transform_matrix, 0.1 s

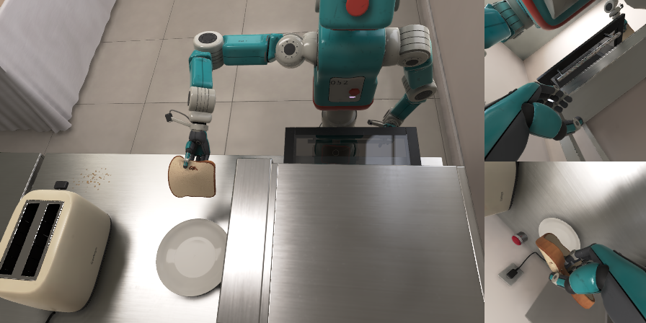R 394 -379 1092, 99 -11 10, 10 -1 -99, 12, tips 12 22 83, 14 40 83, 3 48 83, -8 40 80, -18 41 72. L 113 129 758, 92 -37 -15, -16 0 -99, 22, tips 10 -14 82, 14 -47 82, 3 -47 82, -8 -47 80, -18 -48 72. Camera 777 -96 1814, -48 -18 -86, -10 98 -15
right matrix: -0.111 0.101 0.989 0.394 -0.994 -0.010 -0.111 -0.379 -0.001 -0.995 0.101 1.092; gripper: 0.012; thumb: 0.012 0.022 0.083; index: 0.014 0.040 0.083; middle: 0.003 0.048 0.083; ring: -0.008 0.040 0.080; little: -0.018 0.041 0.072
left matrix: -0.370 -0.158 0.916 0.113 -0.927 0.003 -0.374 0.129 0.057 -0.987 -0.148 0.758; gripper: 0.022; thumb: 0.010 -0.014 0.082; index: 0.014 -0.047 0.082; middle: 0.003 -0.047 0.082; ring: -0.008 -0.047 0.080; little: -0.018 -0.048 0.072

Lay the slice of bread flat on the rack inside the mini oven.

right matrix: 0.043 0.144 0.989 0.361 -0.999 0.015 0.041 -0.371 -0.009 -0.990 0.144 1.094; thumb: 0.012 0.022 0.082; index: 0.014 0.039 0.083
left matrix: -0.369 -0.159 0.916 0.113 -0.927 0.002 -0.374 0.130 0.057 -0.987 -0.148 0.758; thumb: 0.009 -0.014 0.081; middle: 0.003 -0.048 0.082
